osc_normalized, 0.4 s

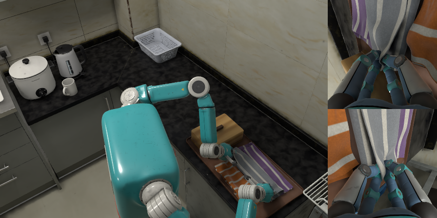R 550 -215 37, 71 21 -67, 65 -58 50, 0, tips 0 -3 123, 7 0 125, 0 8 128, -5 0 127. L 481 44 39, 70 25 -67, -24 -80 -55, 0, tips 0 4 123, 8 0 126, 0 -6 124, -5 0 127. Base. Camera -28 -786 1259, 15 71 -69, 96 -27 -7

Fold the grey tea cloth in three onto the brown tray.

[-0.018, -0.025, 0.004, 0.000, 0.000, 0.000, 0.67, 0.000, -0.283, 0.172, 0.328, 0.000, 0.284, 0.000, 0.374, 0.301, -0.407, 0.000, 0.302, -0.028, 0.002, 0.007, 0.000, 0.000, 0.000, 0.67, 0.000, 0.279, 0.173, 0.338, 0.000, 0.284, 0.000, -0.322, 0.271, -0.373, 0.000, 0.281, 0.000, 0.000, 0.000]
